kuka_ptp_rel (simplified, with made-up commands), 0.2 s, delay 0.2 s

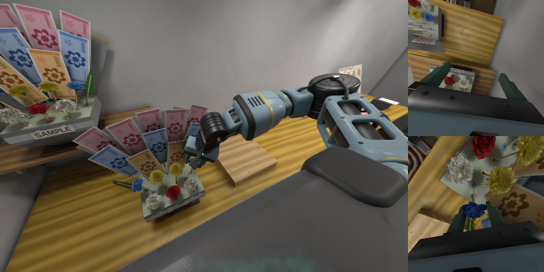R joints 107 47 -110 125 -107 60 -64, 405 -146 219, 28 23 -93, 50 79 34, 45. L joints 138 35 -107 53 -68 115 -162, 500 358 571, 0 1 -100, 1 100 1, 110. Torso joints 517. Base. Head -26 41. Camera 88 -37 649, 68 -33 -66, -43 -90 0

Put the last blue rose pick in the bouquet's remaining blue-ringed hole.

R: PTP_REL {A1 -0.09, A2 -0.17, A3 0.00, A4 -0.12, A5 -0.08, A6 -0.02, A7 0.08}
R: GRIP(39.7)
L: PTP_REL {A1 -0.03, A2 -0.03, A3 -0.01, A4 -0.13, A5 -0.02, A6 0.00, A7 -0.10}
